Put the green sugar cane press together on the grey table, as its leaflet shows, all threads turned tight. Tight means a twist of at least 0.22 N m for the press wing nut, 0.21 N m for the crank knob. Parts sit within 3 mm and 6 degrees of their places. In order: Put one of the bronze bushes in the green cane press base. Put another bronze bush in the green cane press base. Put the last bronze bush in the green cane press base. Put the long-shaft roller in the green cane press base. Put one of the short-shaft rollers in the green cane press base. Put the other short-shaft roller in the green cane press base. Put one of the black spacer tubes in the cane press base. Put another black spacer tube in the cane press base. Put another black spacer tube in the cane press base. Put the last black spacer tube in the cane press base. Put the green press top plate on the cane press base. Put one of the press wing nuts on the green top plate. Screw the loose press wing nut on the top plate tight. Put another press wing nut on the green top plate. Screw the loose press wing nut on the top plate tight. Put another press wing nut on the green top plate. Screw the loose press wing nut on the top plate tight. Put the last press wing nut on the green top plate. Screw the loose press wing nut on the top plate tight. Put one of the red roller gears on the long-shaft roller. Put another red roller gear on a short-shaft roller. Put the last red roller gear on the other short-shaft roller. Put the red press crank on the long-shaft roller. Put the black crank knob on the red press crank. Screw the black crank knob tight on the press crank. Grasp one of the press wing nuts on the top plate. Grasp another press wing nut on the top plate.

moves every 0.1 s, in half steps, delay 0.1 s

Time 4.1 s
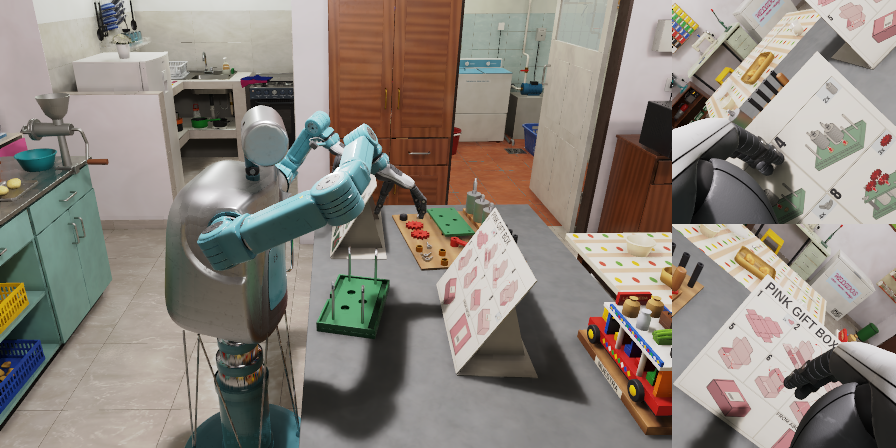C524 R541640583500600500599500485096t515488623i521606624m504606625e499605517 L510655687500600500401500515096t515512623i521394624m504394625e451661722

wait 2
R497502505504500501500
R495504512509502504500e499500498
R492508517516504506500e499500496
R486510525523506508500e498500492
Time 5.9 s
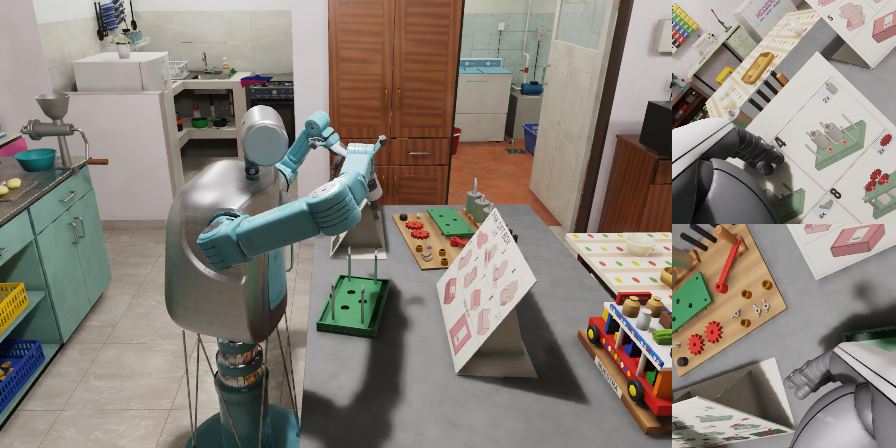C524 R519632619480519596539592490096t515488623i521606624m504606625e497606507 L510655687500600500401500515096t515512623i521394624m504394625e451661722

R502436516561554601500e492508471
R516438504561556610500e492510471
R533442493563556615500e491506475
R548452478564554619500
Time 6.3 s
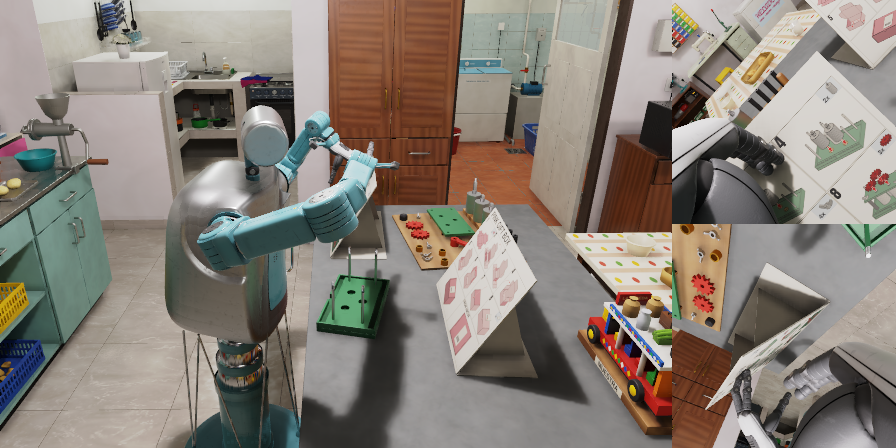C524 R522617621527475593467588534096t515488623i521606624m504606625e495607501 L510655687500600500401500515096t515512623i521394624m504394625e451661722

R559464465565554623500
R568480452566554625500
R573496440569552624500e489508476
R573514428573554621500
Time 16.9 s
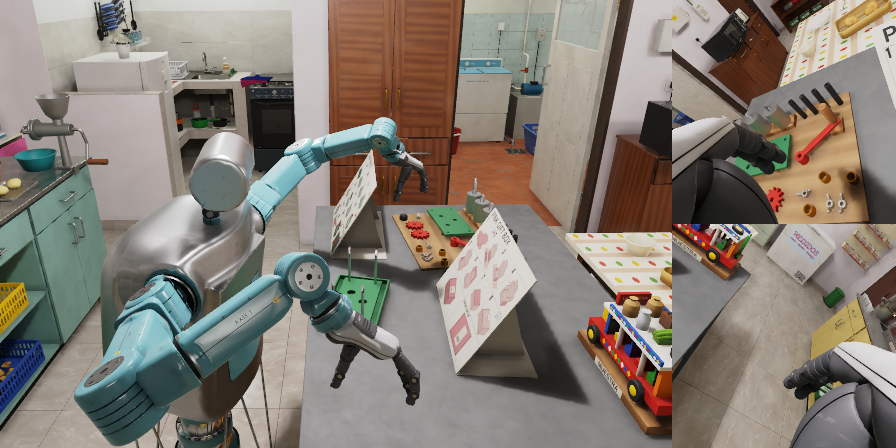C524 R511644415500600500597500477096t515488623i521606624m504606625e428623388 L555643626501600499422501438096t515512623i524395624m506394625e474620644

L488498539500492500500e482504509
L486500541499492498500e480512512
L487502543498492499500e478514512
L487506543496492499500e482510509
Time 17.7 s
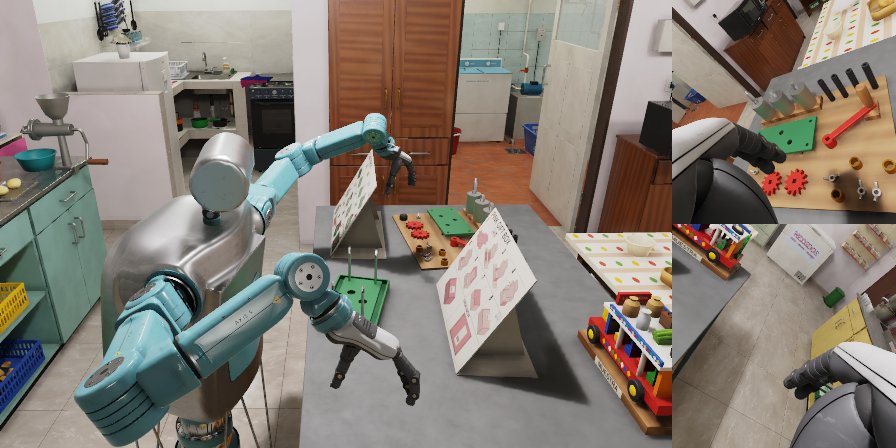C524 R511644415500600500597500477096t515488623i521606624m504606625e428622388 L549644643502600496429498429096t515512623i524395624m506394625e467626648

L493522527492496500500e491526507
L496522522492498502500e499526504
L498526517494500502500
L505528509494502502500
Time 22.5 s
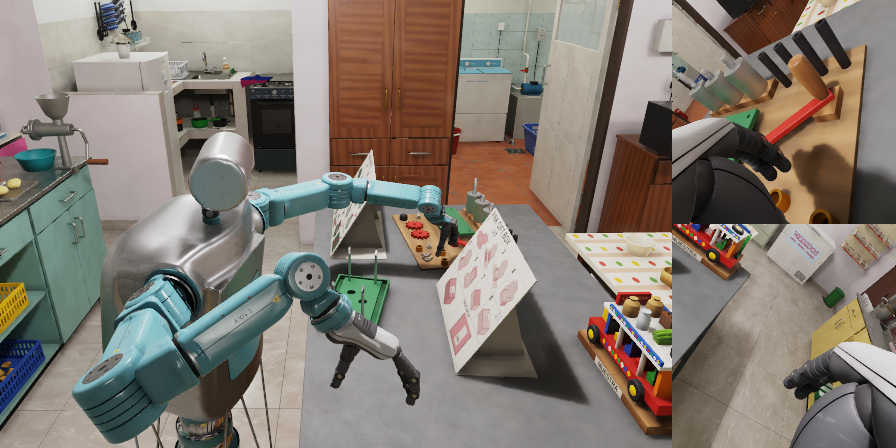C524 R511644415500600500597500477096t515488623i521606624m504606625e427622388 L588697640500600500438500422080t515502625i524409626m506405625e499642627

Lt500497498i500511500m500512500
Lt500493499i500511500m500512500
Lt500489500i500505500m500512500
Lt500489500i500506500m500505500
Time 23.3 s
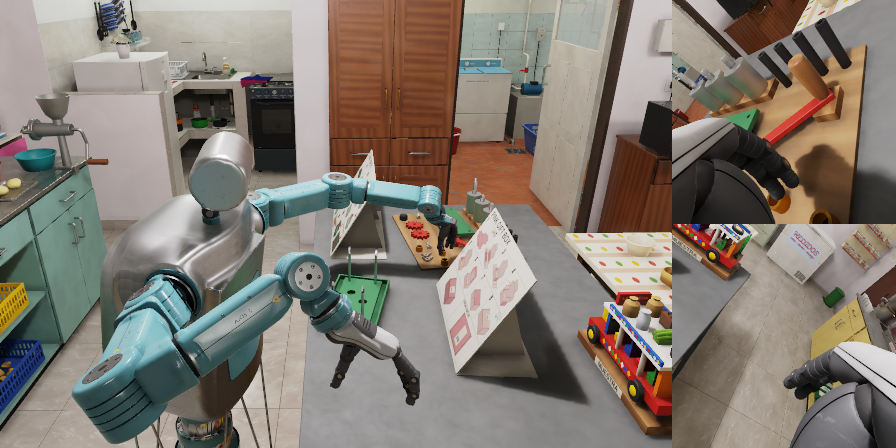C524 R511644415500600500597500477096t515488623i521606624m504606625e427622388 L588696640500600500437500422040t515483624i524428626m506427625e499642627

L501502496t500495500
L501516496
L499534498500498500500
L500538500
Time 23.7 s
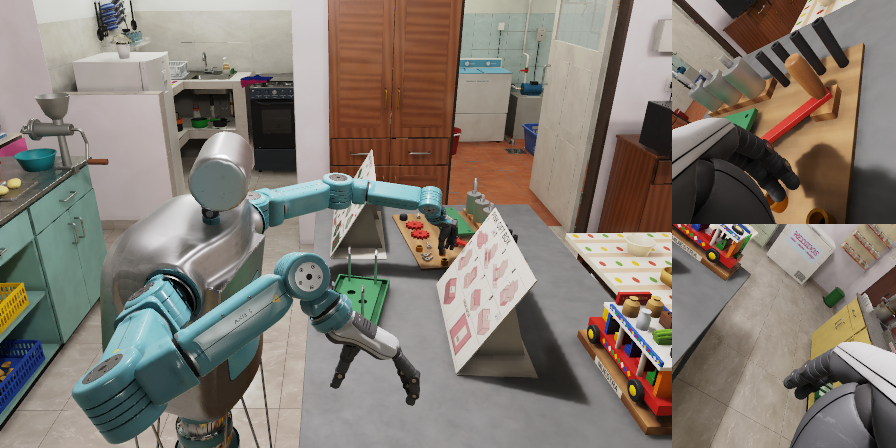C524 R511644415500600500597500477096t515488623i521606624m504606625e427622388 L588698640500600500437500422034t515478624i524429626m506429625e500642627

L498534501
L500524500
L500518500
L500510500
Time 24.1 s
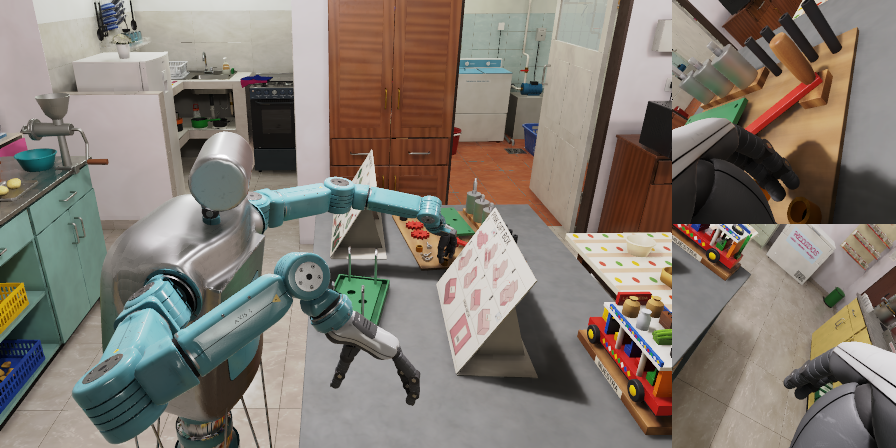C524 R511644415500600500597500477096t515488623i521606624m504606625e427622388 L588705640500600500438500421034t515478624i524429626m506428625e500645626

L500504500
hold
Lt500498500i500504500m500503500
Lt500495500i500506500m500505500
hold
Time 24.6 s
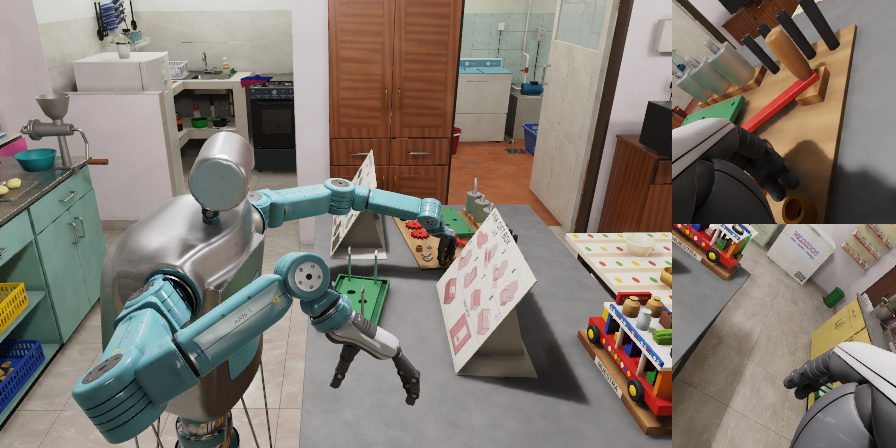C524 R511644415500600500597500477096t515488623i521606624m504606625e427622388 L588706640500600500438500421033t515477624i524430626m506429625e501646625

Lt500495500i500506500m500505500
Lt500496500i500506500m500505500
Lt499496500i500506500m500505500
Lt499496500m500505500
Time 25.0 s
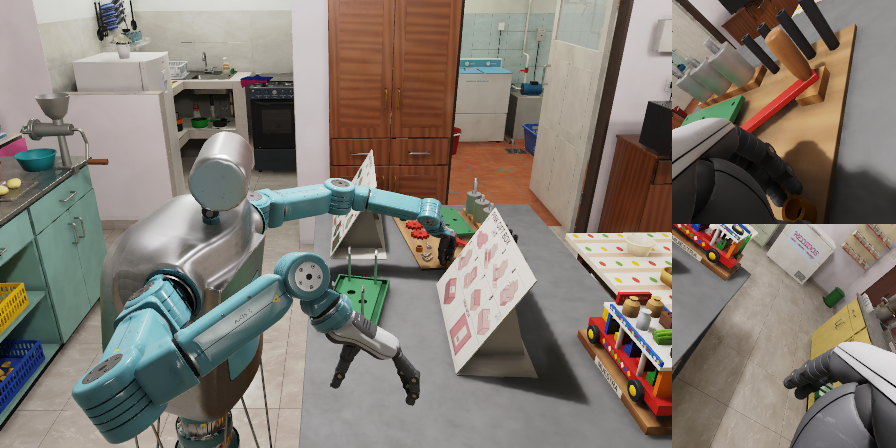C524 R511644415500600500597500477096t515488623i521606624m504606625e427622388 L588706640500600500438500422021t516472624i524437626m506435625e501646625

Lt500501500i500501500m501502500
Lt501495499i499503499m500501499
Lt501491497i499505498m500503498
hold
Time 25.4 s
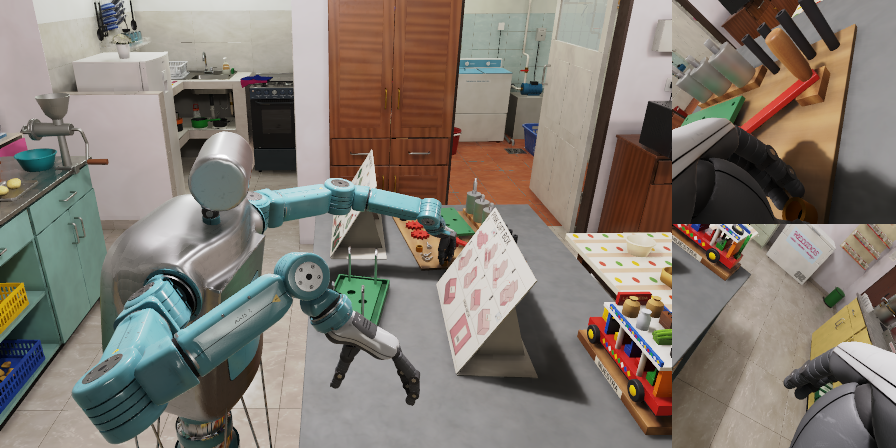C524 R511644415500600500597500477096t515488623i521606624m504606625e427622388 L588706640500600500438500421019t515472625i524439626m506438626e501646625

L500496500t501491498m500504499
L500490500i499505499
L500480500t501491498
L500472500
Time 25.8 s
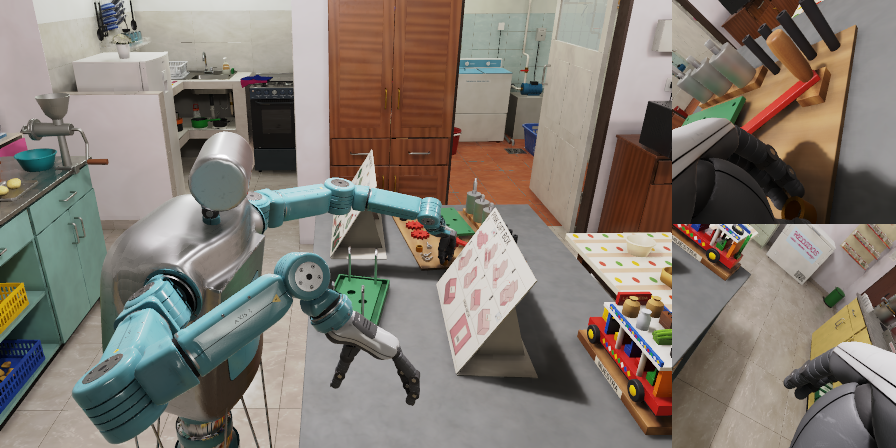C524 R511644415500600500597500477096t515488623i521606624m504606625e427622388 L588705640500600500438500421017t515471624i524440626m506438625e500645626

L500466500m500504498
L500466500
L500474500
L500482500
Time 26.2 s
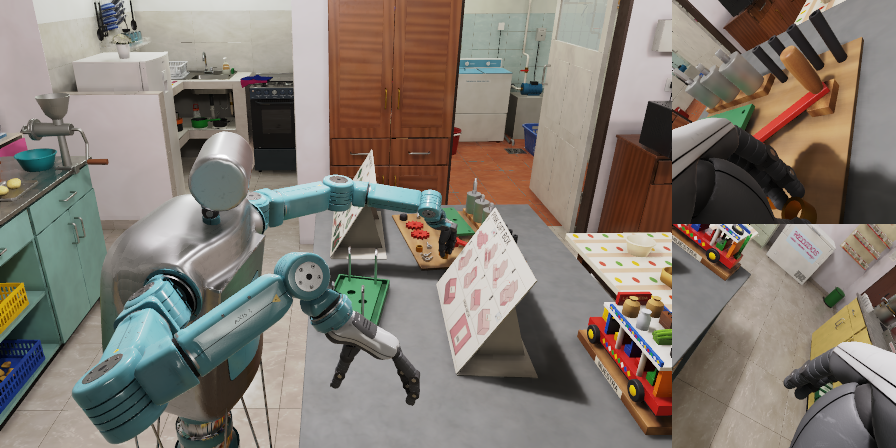C524 R511644415500600500597500477096t515488623i521606624m504606625e427622388 L588699640500600500438500421017t515471624i524440626m506438625e500643626

L500490500
hold
hold
hold
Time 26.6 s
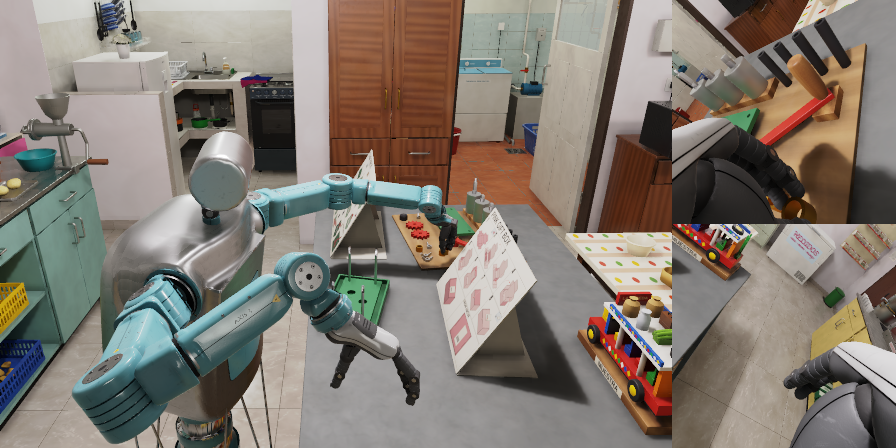C524 R511644415500600500597500477096t515488623i521606624m504606625e427622388 L588696640500600500438500421017t515471624i524440626m506438625e500642627

L501490496500510500500
L501478489500520500500
L502476485500532500500e484484519
L500482479500540500500
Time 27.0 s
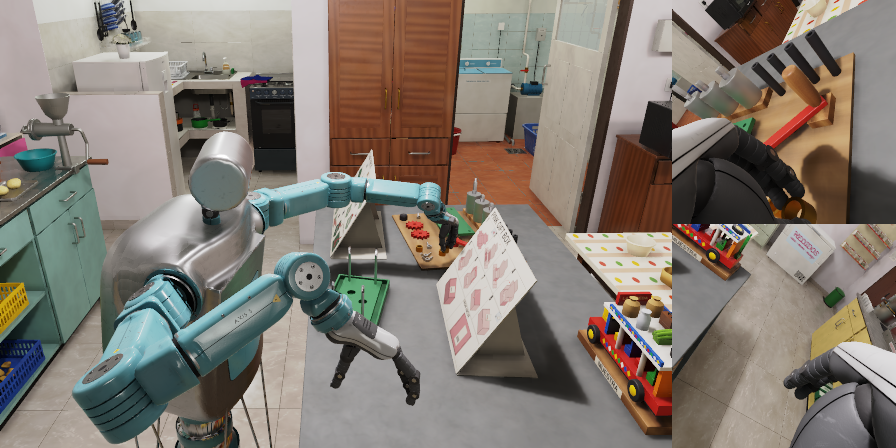C524 R511644415500600500597500477096t515488623i521606624m504606625e427622388 L589693638500600500430500428017t515471624i524440626m506438625e499641628

L497484474498550501500
L495482468498558499500
L491480467499560498500t502490498i499506498
L487480466500560500500
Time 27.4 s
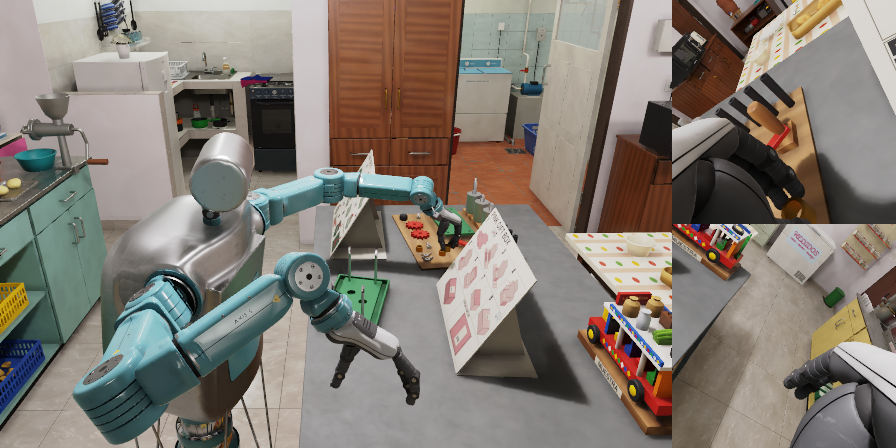C524 R511644415500600500597500477096t515488623i521606624m504606625e428622388 L588690632500600500408500460017t515471624i524440626m506438625e494639633

L482482464498560501500t502489497m500505498
L477482463498560501500
L473482464498560501500t502488497
L468484461498560501500i499506498
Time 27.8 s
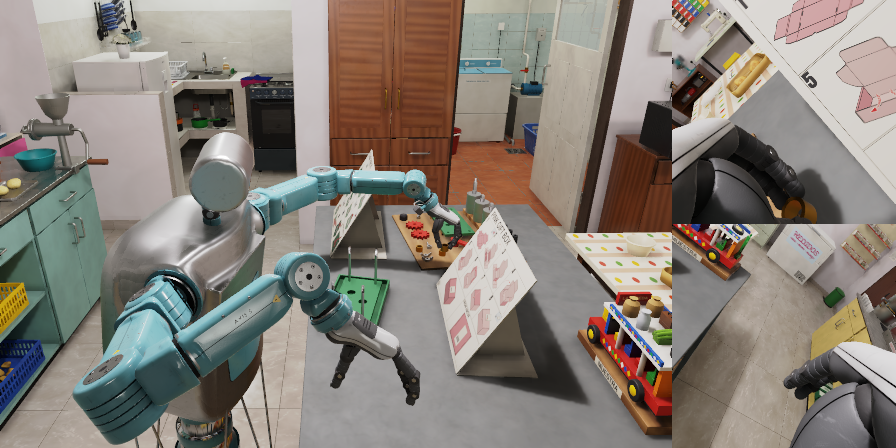C524 R511644415500600500597500477096t515488623i521606624m504606625e428622388 L584685624500600499400500504017t516470624i524440626m507438625e489639637

L464484460500560500500
L460486459500562500500
L455494458498562501500
L453502457498560501500e493494506
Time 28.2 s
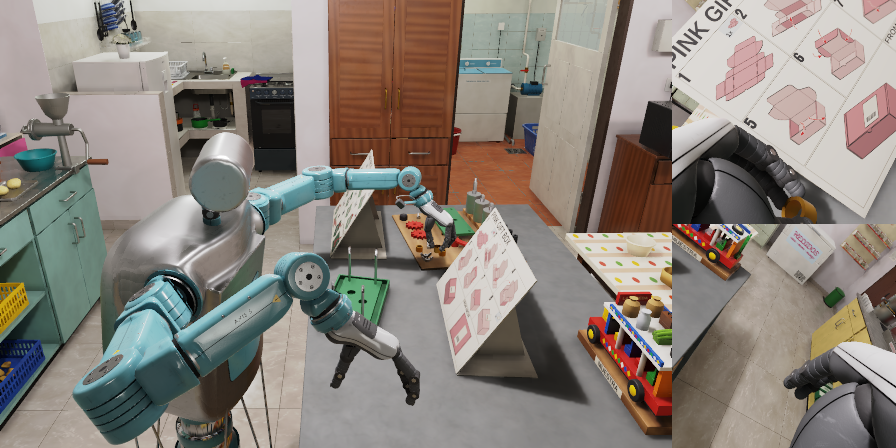C524 R511644415500600500597500477096t515488623i521606624m504606625e428622388 L576682615500600499412501548016t516470624i524440626m507438625e486640640

L448504456498560501500e493498504
Re502504499 L442506456501560502500e493502504
L435508454501560502500
L435508452499560502500
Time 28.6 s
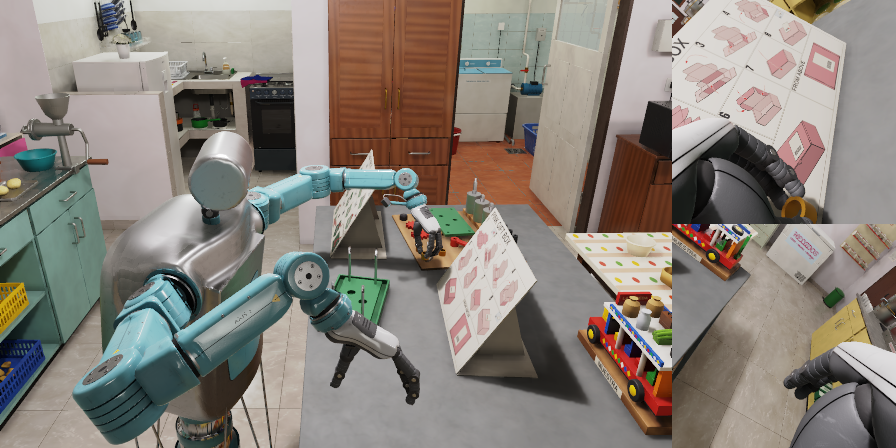C524 R511644415500600500597500477096t515488623i521606624m504606625e428622388 L564683606500600499442501581016t516470624i524440626m507438625e483639641

L430506451499562502500
L424506450500562500500
L420508450500560500500
L417508448499560502500
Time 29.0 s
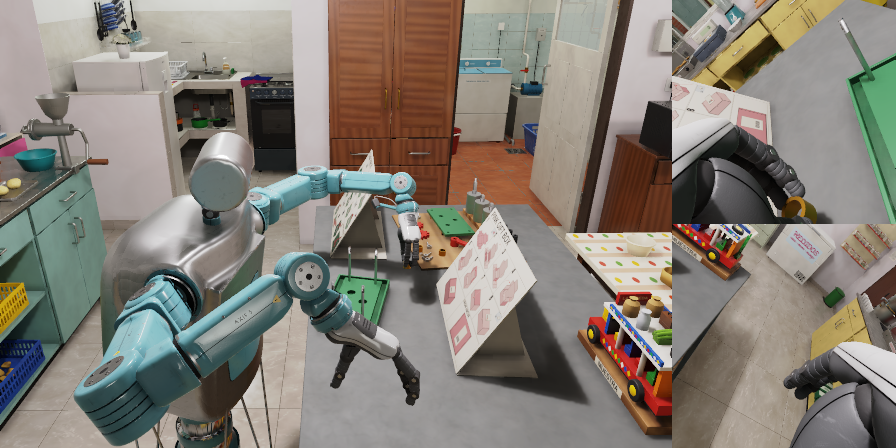C524 R511644415500600500597500477096t515488623i521606624m504606625e428622388 L548685595499600499484501599016t516470624i524440626m507438625e482640642

L412506445499560502500
L408508444501560502500
L404508444501560502500
L399508443501560502500
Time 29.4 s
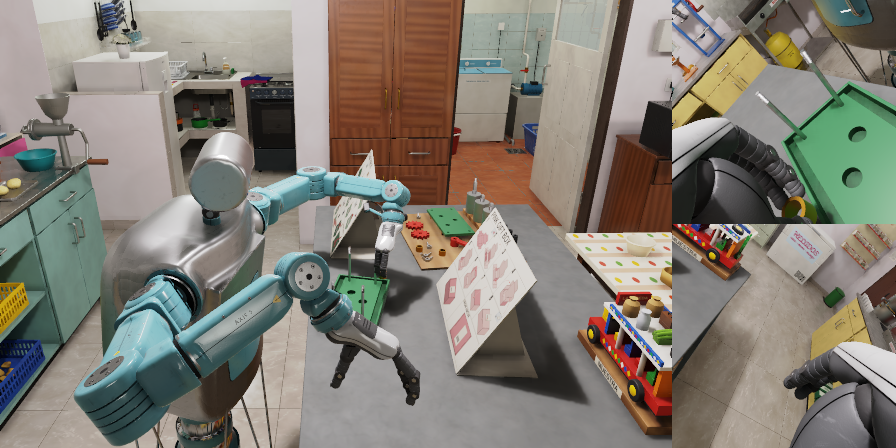C524 R511644415500600500597500477096t515488623i521606624m504606625e428622388 L529686583498600499528501596016t516470624i524440626m507438625e481641643

L397508443501558502500e512496492
L403512448501554502500
L429530461501538502500
L459548478501522502500t500489497
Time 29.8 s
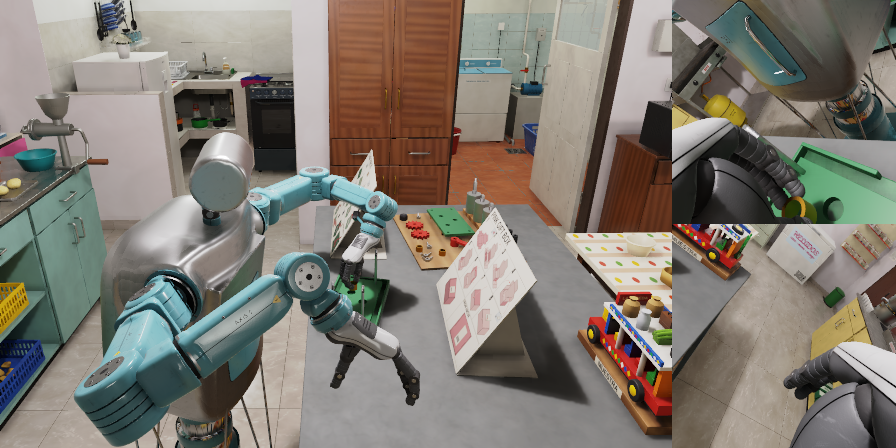C524 R511644415500600500597500477096t515488623i521606624m504606625e428623388 L508689571498600501564501576016t516470624i524440626m507438625e483641642

L483546490
L495532497
L500516500500500500500
hold
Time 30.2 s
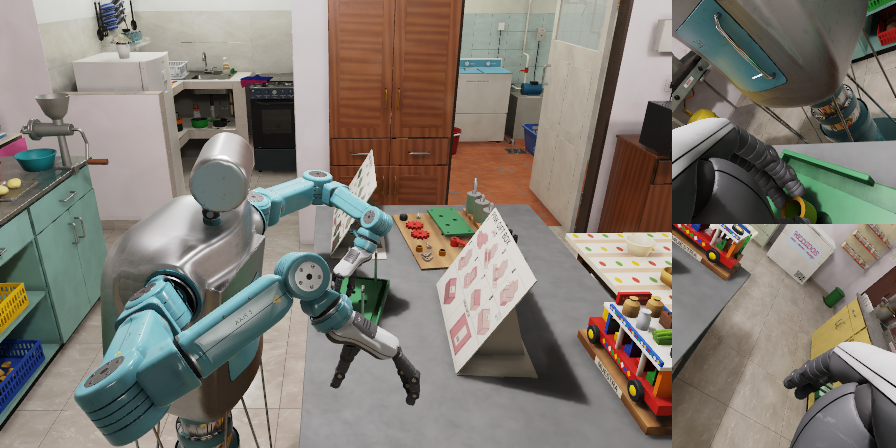C524 R511644415500600500597500477096t515488623i521606624m504606625e428623388 L504697569497600501569501572016t516470624i524440626m507438625e484644641

hold
hold
L500502500501500498500
L500506500505500495500
L498510501506500492500
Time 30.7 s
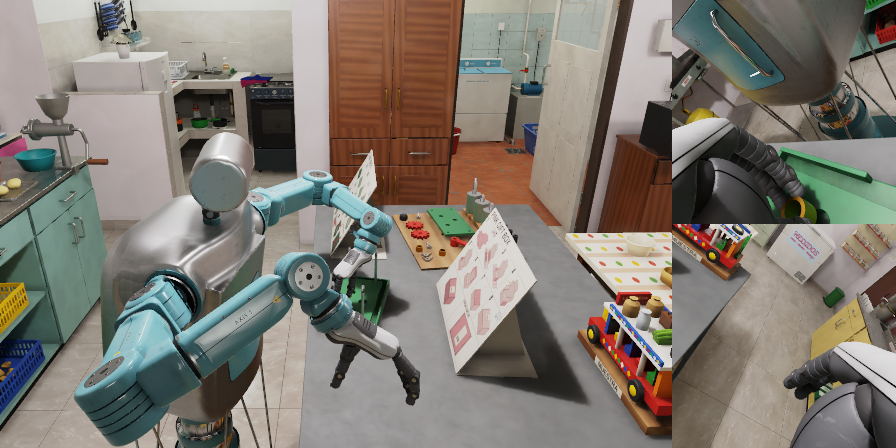C524 R511644415500600500597500477096t515488623i521606624m504606625e428623388 L504698569498600502569500572016t516470624i524440626m507438625e484644640

L498512501508500492500
L498512501510500491500
L498510499508500492500
L498508499505500495500
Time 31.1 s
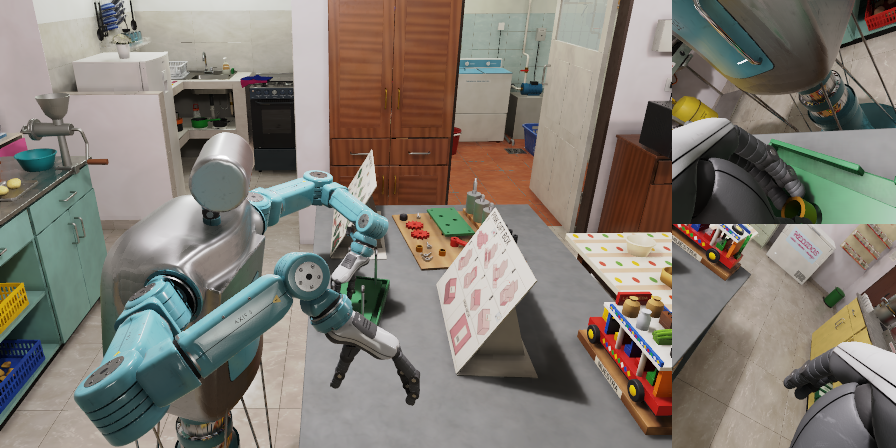C524 R511644415500600500597500477096t515488623i521606624m504606625e428623388 L504700570505600508569491572016t516470624i524440626m507438625e485644640

L500508500
L500508500
hold
L500502500
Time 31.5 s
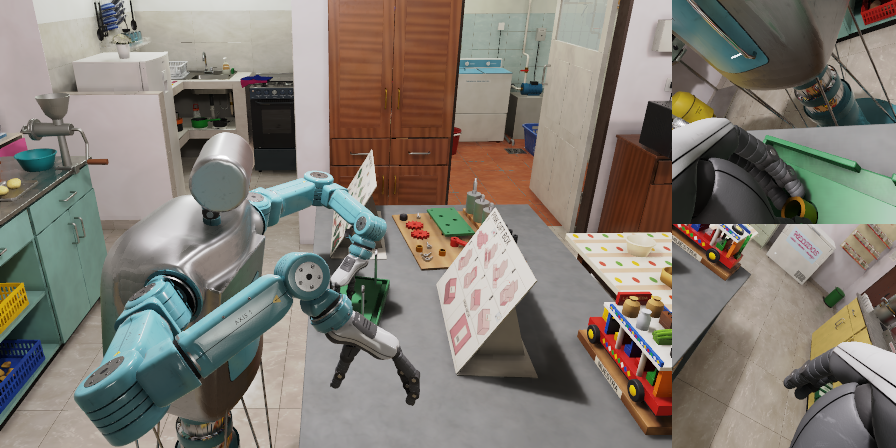C524 R511644415500600500597500477096t515488623i521606624m504606625e428623388 L504702570506599510569489572016t516470624i524440626m507438625e485644640

L498500499
L498500499
hold
L500502500498500501500
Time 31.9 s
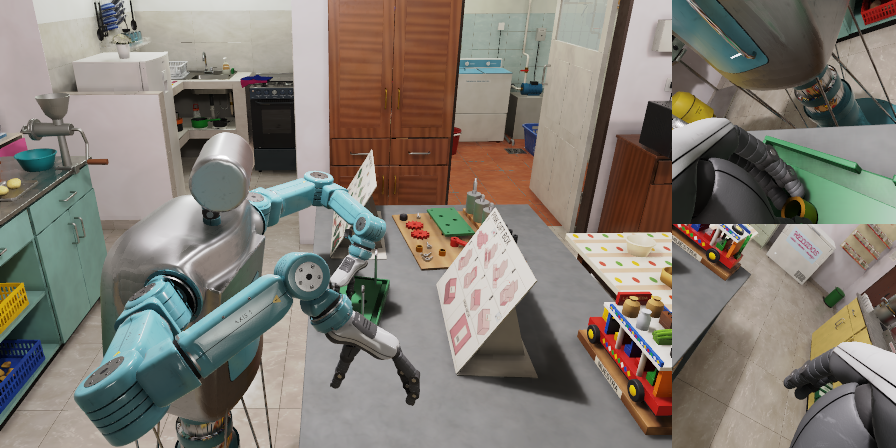C524 R511644415500600500597500477096t515488623i521606624m504606625e428623388 L504702569506599510569489572016t516470624i524440626m507438625e485644640

L500504500497500503500
L502504501493500506500
L505504503489500507500
L505506503490500509500
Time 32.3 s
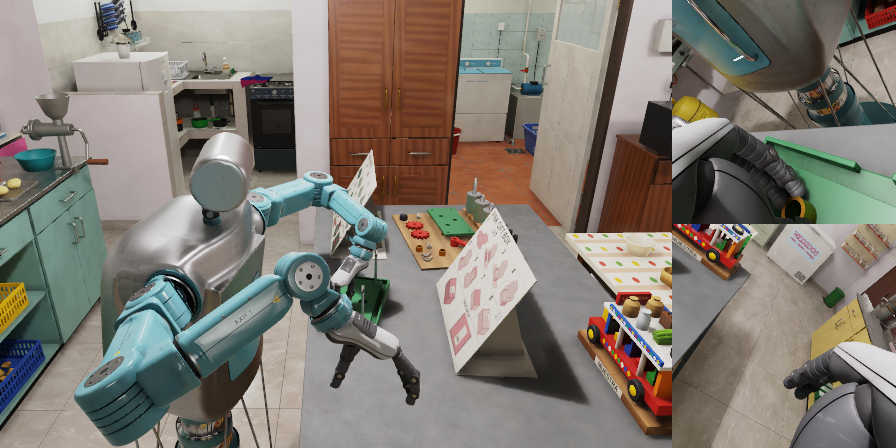C524 R511644415500600500597500477096t515488623i521606624m504606625e428623388 L504703570503600506569493572016t516470624i524440626m507438625e484645640

L503510503492500508500
L503508503495500505500
hold
hold
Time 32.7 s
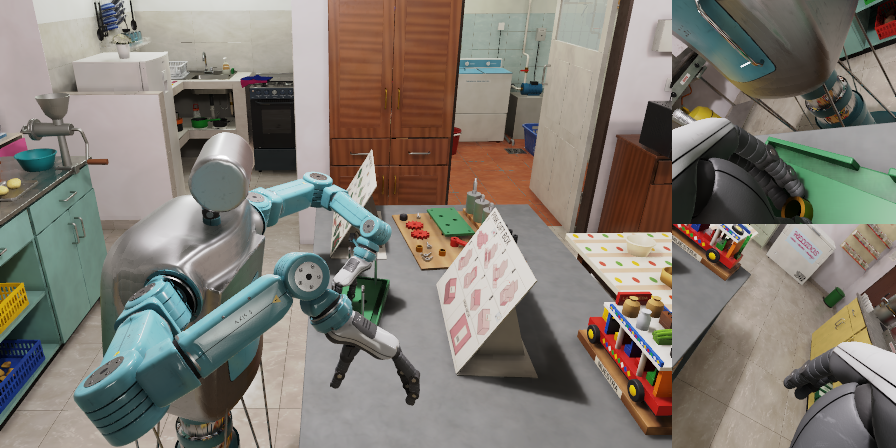C524 R511644415500600500597500477096t515488623i521606624m504606625e428623388 L505704570498600501569501572016t516470624i524440626m507438625e484646641

L500502500500500500500t501491498i499505499m499504499
Lt500497499i500502499m500502499
Lt500501500i500499500m500499500
Lt500501500
Lt500502500i500498500m500498500
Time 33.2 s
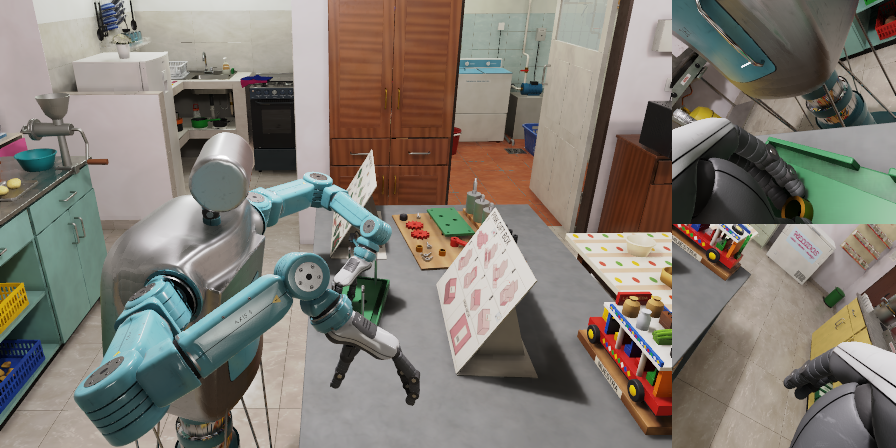C524 R511644415500600500597500477096t515488623i521606624m504606625e428623388 L505704570498600501569501572018t516471624i525439626m506437625e484646641

Lt500503500i500497500m500498500
Lt500506500i500493500m500495500
Lt500507500i500490500m500493500
Lt499507500i499490499
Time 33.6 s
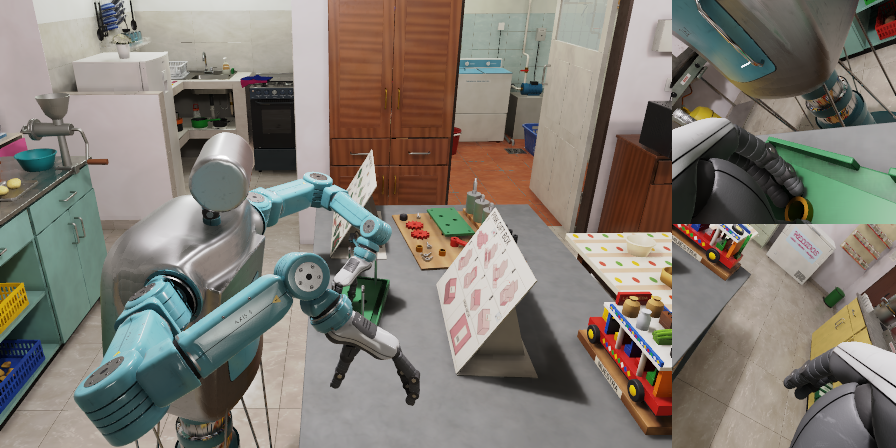C524 R511644415500600500597500477096t515488623i521606624m504606625e428623388 L505704570498600501569501572023t516473624i525436626m506434625e484646641

Lt499506500i499493499m500496500
Li499498500
Lt499501500
Lt500498500i500499500m500501500
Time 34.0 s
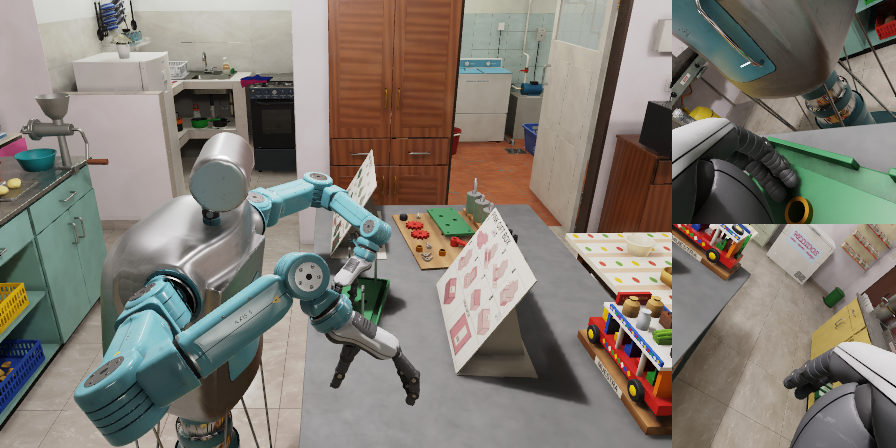C524 R511644415500600500597500477096t515488623i521606624m504606625e428623388 L505704570498600501569501572036t515479624i524427625m506429625e484646641

Lt500493500i500501500m500502500
Lt501489499i500503500m500504499
L500500500t501489498i500504500m500504499
L500486500t500503500i500501500m500498500
L500464500t499508501
